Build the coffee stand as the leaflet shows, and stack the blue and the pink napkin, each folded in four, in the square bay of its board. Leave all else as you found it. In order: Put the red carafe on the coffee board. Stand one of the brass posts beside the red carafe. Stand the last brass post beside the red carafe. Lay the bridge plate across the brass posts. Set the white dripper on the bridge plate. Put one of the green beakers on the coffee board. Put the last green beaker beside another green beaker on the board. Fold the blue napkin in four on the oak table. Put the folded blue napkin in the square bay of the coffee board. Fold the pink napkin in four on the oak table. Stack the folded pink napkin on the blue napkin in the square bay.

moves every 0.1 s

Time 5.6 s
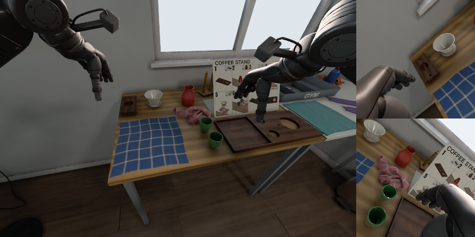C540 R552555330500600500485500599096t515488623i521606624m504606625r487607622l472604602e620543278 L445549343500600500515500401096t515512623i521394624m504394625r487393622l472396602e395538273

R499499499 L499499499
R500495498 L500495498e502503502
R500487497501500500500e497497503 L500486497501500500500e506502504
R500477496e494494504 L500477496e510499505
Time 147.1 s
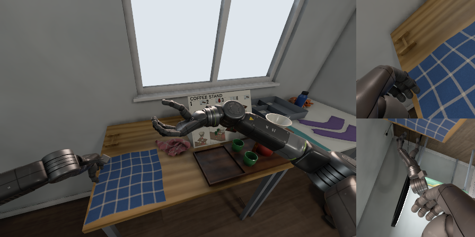C534 R487554340416447512447575461046t515516624i521577625m504577626r488578622l472580609e603576300 L417629335500600500526500403046t515483624i521422625m504423625r488422622l473420609e371570251

R484505525439509511500
R483508524440507510500
R482512523440506510500
R481515521439506510500
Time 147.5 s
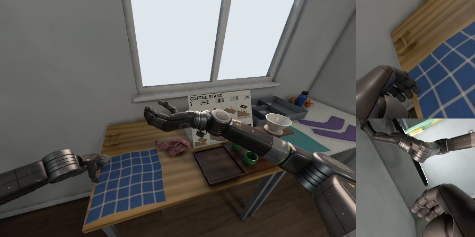C534 R479558352426468559434515426046t515516624i521577625m504577626r488578622l472580609e598580302 L417629335500600500526500403046t515483624i521422625m504423625r488422622l473420609e371570251

R479519518439505510500e482509508
R478521516441505511500
R477525513441505511500
R478526510442505511500
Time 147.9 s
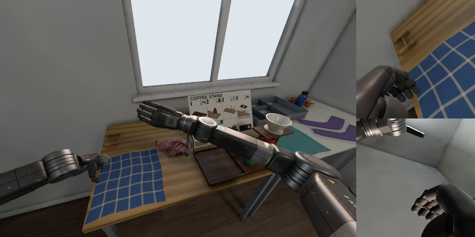C534 R472568359432509572432455442046t515516624i521577625m504577626r488578622l472580609e591583305 L417628334500600500526500403046t515483624i521422625m504423625r488422622l473420609e371569251

R478528506442506511500
R478529504444507512500e479506506
R479531501445508512500
R480533500446511511500e479504506
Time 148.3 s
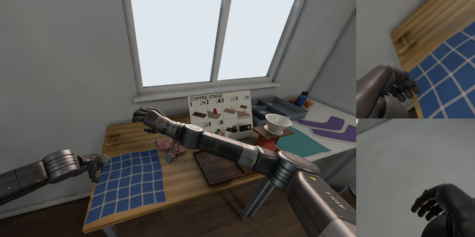C534 R461584360432554550442419509046t515516624i521577625m504577626r488578622l472580609e583585308 L417629335500600500526500403046t515483624i521422625m504423625r488422622l473420609e371570251

R482537500447514508500e478501507 L501499499
R485539501453518504500e479499507
R492539500462519499500e479496507
R499538499472519493500
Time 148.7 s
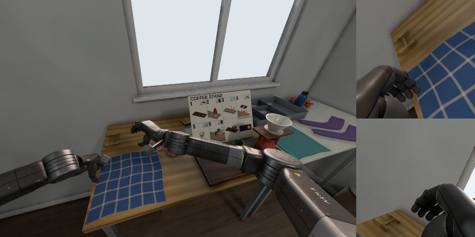C534 R456601359439575525454441567046t515516624i521577625m504577626r488578622l472580609e574585311 L417629334500600500526500403046t515483624i521422625m504423625r488422622l473420609e371570251

R505535499479517488500
R509532497484515485500
R513529495487513483500
R515526493488511483500e487489506
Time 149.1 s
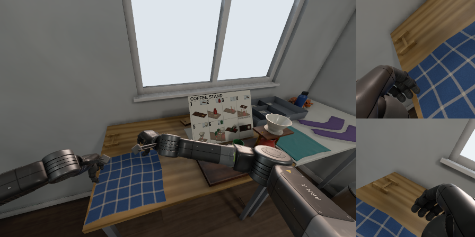C534 R460614358458589517460464584046t515516624i521577625m504577626r488578622l472580609e568583313 L417629334500600500526500403046t515483624i521422625m504423625r488422622l473420609e371570251

R516524492489510483500e488489505
R516520490491509485500e488491504
R516516489492508486500
R515513490493507487500
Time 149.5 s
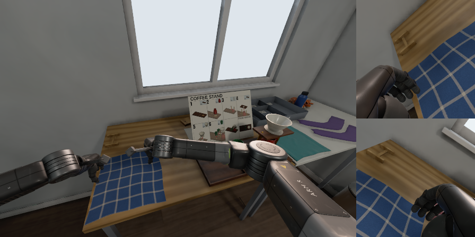C534 R468624354482598508467487593046t515516624i521577625m504577626r488578622l472580609e564580314 L417629334500600500526500403046t515483624i521422625m504423625r488422622l473420609e371570251

R514511491494506488500
R513509491495505489500
R511506492496504491500
R509504493497503493500
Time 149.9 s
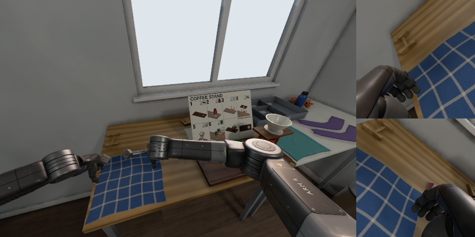C534 R472627351495600502472496596046t515516624i521577625m504577626r488578622l472580609e561578315 L417629334500600500526500403046t515483624i521422625m504423625r488422622l473420609e371570251

R508503495498503495500
R505501497498502497500
R503500498
R501499499
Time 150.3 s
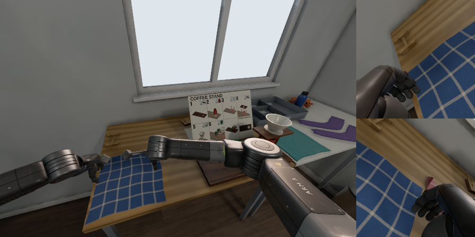C534 R475629350500600500474500597046t515516624i521577625m504577626r488578622l472580609e560578315 L417629334500600500526500403046t515483624i521422625m504423625r488422622l473420609e371570251

hold
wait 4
R502499500
hold
hold
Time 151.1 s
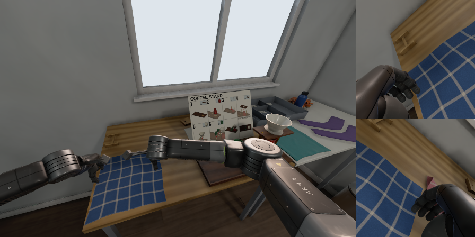C534 R475629350500600500474500597046t515516624i521577625m504577626r488578622l472580609e561578315 L417629334500600500526500403046t515483624i521422625m504423625r488422622l473420609e371570251

hold
R501500499 L501500499
R501506499 L501506498
R502514499501499500500 L502514497500499500500
R502521499 L502521497
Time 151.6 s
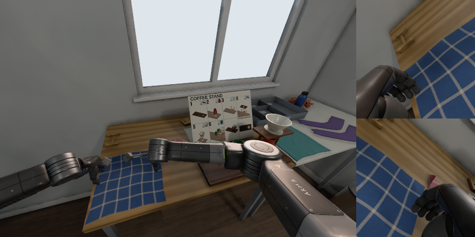C534 R475633350500600500474500596046t515516624i521577625m504577626r488578622l472580609e561580314 L418633334500600500527500404046t515483624i521422625m504423625r488422622l473420609e372571251

R502523499500499500500 L502523497
R502518499 L502519498
R501512499 L502514499
R501506499 L501508499
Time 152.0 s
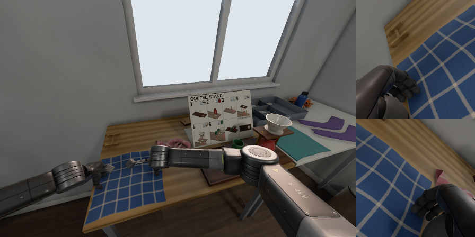C534 R475640350500600500473500596046t515516624i521577625m504577626r488578622l472580609e561584313 L418640334500600500527500404046t515483624i521422625m504423625r488422622l473420609e372574252

R501503499 L501504499
R501501499
hold
Rm500500499
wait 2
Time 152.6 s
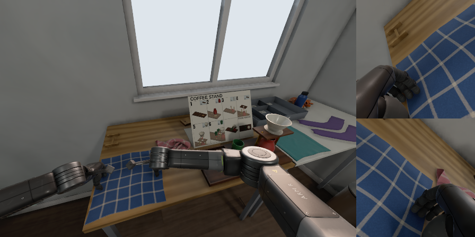C534 R475641350500600500473500596046t515516624i521577625m504577625r488578622l472580609e561585313 L418641334500600500527500404046t515484624i521423625m504423625r488422622l473420609e372575252

Lm500500501
R501501499 L500501499
R501502499 L501502499i500501500m500499501
R501503499
Rm500500501 Li499500500
Li500499500
Rt500500501
R501504499
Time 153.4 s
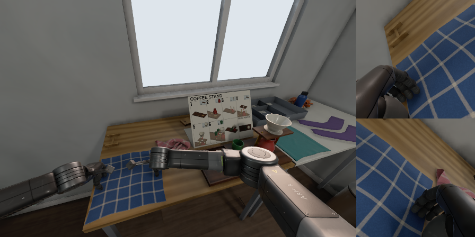C533 R475641350500600500473500596046t515516625i521577625m504577625r488578622l472580609e560585313 L418641334500600501527501404046t515484624i521422625m504423625r488422622l473420609e372575252

Lm501498500
Rt500503500i500497500m500497500r500496500l500497500 Lt500497500i500503500m500503500r500504500l500502500
R502503499t501505500i500496500m500495500r500495500l500495500 Lt500495500i500505500m500505500r500505500l500504500
Ri500496500r500495500l500495500 Lr500505500l500504500
Rt501505500i500496500m500495500r500495500l500495500 Lt500495500i500505500m500505500r500505500l500504500
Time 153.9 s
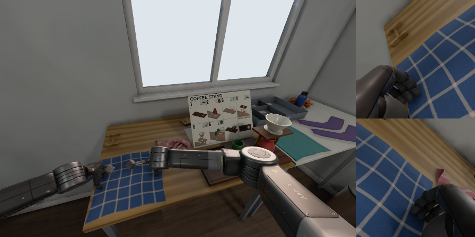C533 R475641350500600500473500596041t515518625i521574625m504573625r488573622l472576609e560585313 L418641334500600501527501404040t515482624i521426625m504427625r488427622l473424609e372575253

Rt500506499i500496500m500495500r500495500l500495500 Li500505500m500505500r500506500l500504500
R501502500501500500500i500496500m500495500r500495500l500495500 Lt500495500i500505500m500505500r500505500l500504500
Rt500506500i500496500m500495500r500495500l500495500 Li500505500m500505500r500506500l500505500
R501503500i500496500m500496500r500495500l500495500 Lt501495500i500505500m500505500r500506500l500505500
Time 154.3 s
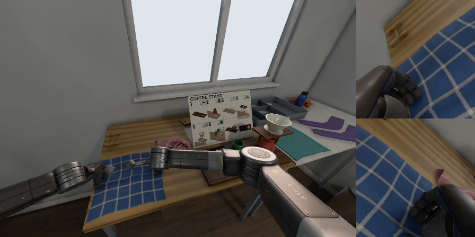C533 R475641350500600500473500596032t514522624i521569625m504568625r488568622l472570609e560585313 L418641334500600500527500404033t514480625i521431625m504432625r488433622l473428609e372575252

Rt501504500i500496500m500496500r500495500l500495500 Lt501494500i500505500m500505500r500506500l500505500
R502503500t501506500i500496500m500495500r500495500l500495500 Lt501494500i500505500m500505500r500506500l500505500
Rt501506500i500496500r500495500l500495500 Lt500494500i500505500m500505500r500506500l500505500
Rt501506500i500496500m500495500r500494500l500495500 Lt500493500i500505500m500505500r500506500l500506500
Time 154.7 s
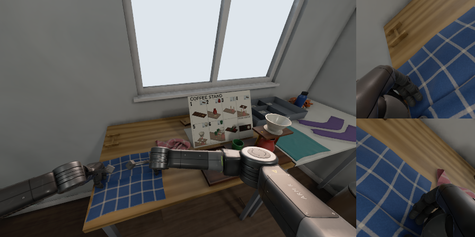C533 R475641350500600500473500596023t515525625i521564625m504562625r488561622l472563609e560585314 L418641334500600500527500404022t515476625i521438626m504439625r488441622l472435609e372575253

Rt500507500i500496500m500495500r500494500l500495500 Lt500493500i500506500m500505500r500506500l500506500
Rt500507499i500496500m500495500r500494500l500495500 Lt501492499i500506500m500505500r500506500l500506500
Rt500507499i500496500m500495500r500494500l501495500 Lt501491499i500506500m500505500r500506500l500506500
Rt501507500i500496500m500495500r500494500l501495500 Lt501491499i500506500m500505500r500506499l500506500
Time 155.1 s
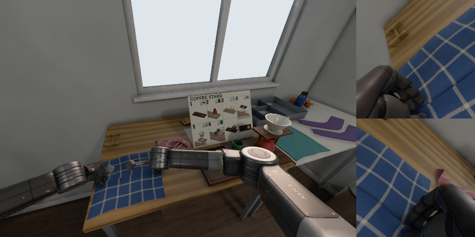C533 R475641350500600500473500596011t514531624i521559625m504556625r488553622l472557609e560585313 L418641334500600500527500404009t515469625i521445626m504446625r488449622l472443609e372575253

R502502500i500495500m500495500r500494500l500495500 L500502499t500494500i500506500m500505500l500506500
Rt501505500i500495500m500495500l500495500 Lt500495500i500507499m500505500l500506500
R502503500t500507500i500495500m500495500l500495500 Lt500494500m500505500r500501500
R501503500t500507500i500495500m500495500 L500503499t500496499i500503499m500502499
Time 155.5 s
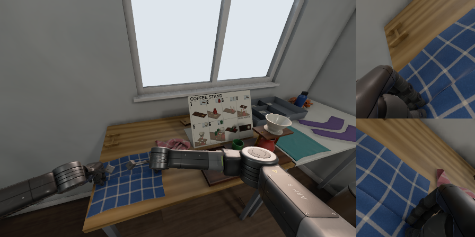C533 R475640350500600500473500596002t515535625i521554625m504550625r488548622l472551609e560585313 L418641334500600501527501404000t515465625i521449626m504450626r488453621l472450610e372575252

Rt500507499i500495499 L500503499t501486496i499509497m500503498
Rt500506498m500498499 Lt502476491i498515494m501506497
R502503500t502517494i499492497m501495497 Lt503469486i497519492m501508496
Rt503528489i499488495m501492496
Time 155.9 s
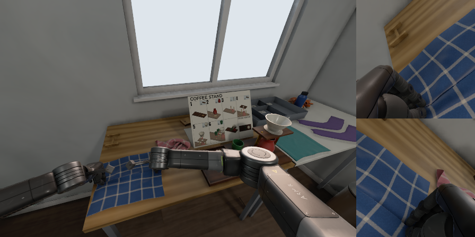C533 R475640350500600501473499596000t515536625i521551626m504549626r488547622l472548609e560585313 L418641334500600501527501404000t516463625i522451625m504453625r488453621l472451610e372575252

Rt504533485i498484493m501490495
hold
hold
Ri495488494
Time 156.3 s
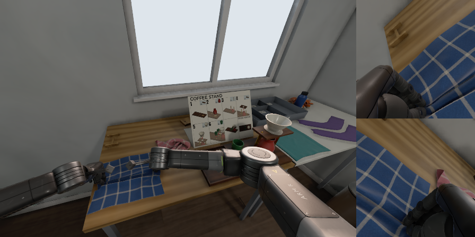C533 R475640350500600501473499596000t516541624i526547625m504548626r488547622l472548609e560585313 L418641334500600501527501404000t516462625i522451625m504454625r488453621l472451610e372575252

Rt503530486i494488494
hold
R502501500t503530486 L500501499
R501494501 L500494500
R501486503 L499485502
R499474506 L499473504
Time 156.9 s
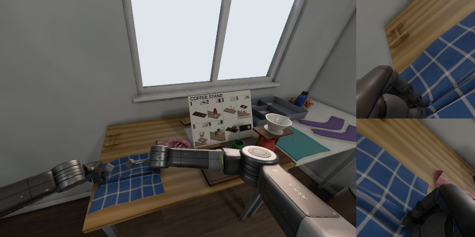C534 R475639350500600500473500596000t516542624i526548625m504548626r488547622l472548609e560584313 L418639334500600500527500404000t516462625i522450625m504454625r488453621l472451610e372574252

R499466507 L499466506
R497462511 L498463510
R496463517e491478506 L496463516
R493466525 L494466524499499500500
